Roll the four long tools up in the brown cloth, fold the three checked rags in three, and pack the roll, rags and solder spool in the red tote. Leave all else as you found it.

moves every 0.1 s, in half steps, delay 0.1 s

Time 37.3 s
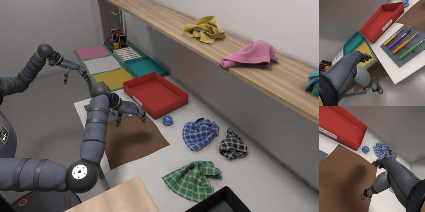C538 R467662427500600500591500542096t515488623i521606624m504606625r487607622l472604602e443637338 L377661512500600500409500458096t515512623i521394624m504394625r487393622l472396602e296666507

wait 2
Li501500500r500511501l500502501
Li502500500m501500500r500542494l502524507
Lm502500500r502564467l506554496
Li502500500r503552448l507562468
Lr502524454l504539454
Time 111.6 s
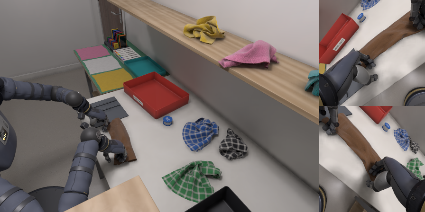C538 R449692397488599493575514564023t515528624i520565625m504566625r488566622l473568610e433651304 L423692443489599493409487461023t515472625i524435625m506434625r490459566l479461560e355671492

hold
R495494497 L495494497
R489486494 L489484494
R488476492502500498500 L486474492502500498500
R492468491505500493500e499482486 L489470494505500493500
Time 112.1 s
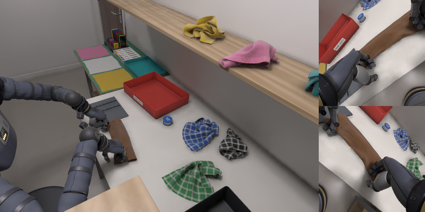C538 R448691397488599493575514564023t515528624i520565625m504566625r488566622l473568610e433651304 L422691442489599493409487461023t515472625i524435625m506434625r490459566l479461560e355671492

R498468488506500491500 L492470500506500491500
R503470485506500489500 L492470501506500489500
R506474487504500491500 L493474503504500491500
R504478487505500493500 L495478505505500493500
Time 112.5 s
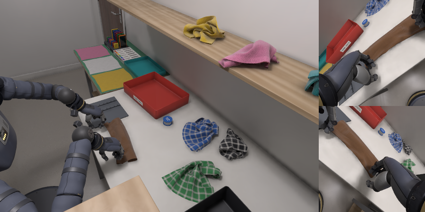C538 R447684394495600497576506565023t515528624i520565625m504566625r488566622l473568610e432647300 L420684442495600497408495461023t515472625i524435625m506434625r490459566l479461560e356669493

R504484489503500493500 L497484505505500493500
R502490491503500495500 L496488503
R501494496 L498494502502500498500
R502498498
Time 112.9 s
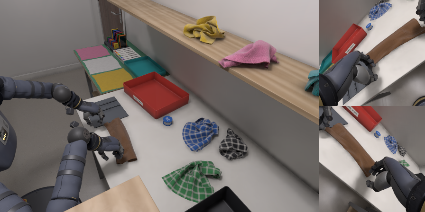C538 R448680392500600500576500565023t515528624i520565625m504566625r488566622l473568610e431646296 L419680443500600500408500461023t515472625i524435625m506434625r490459566l479461560e356668494

hold
hold
R503498495500500498500 L508498499t500501499i500498500m500498500
R506496489 L516496497498500502500t500510499i500490500m500490500
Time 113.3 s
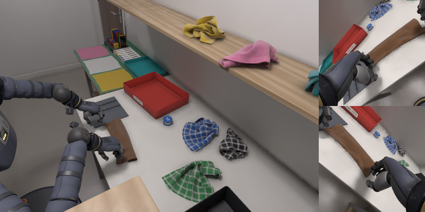C538 R449680392500600500576500565023t515528624i520565625m504566625r488566622l473568610e430646296 L419680443501600501408501461023t515472625i524435625m506434625r490459566l479461560e356668494

R509494484502498498500 L526494497t500518500i500481500m500482500
R512492479503496495500 L536494495498500502500t500522500i500478500m500479500
R516492475503494495500 L542494494499498504500i500485500
R517492472501494496500 L544494496499498504500
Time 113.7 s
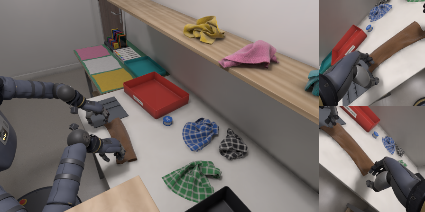C538 R451679388502600501575498566023t515528624i520565625m504566625r488566622l473568610e428644291 L425679442499600499408499461055t515488624i524417625m506418625r490459566l479461560e360666492

R519492472501494496500 L546496495498500502500t500503500
R519490472503494495500 L546498497498500502500
R517490472503496495500 L546498497498498502500
R517490472501496496500 L546500495498498502500e528482485
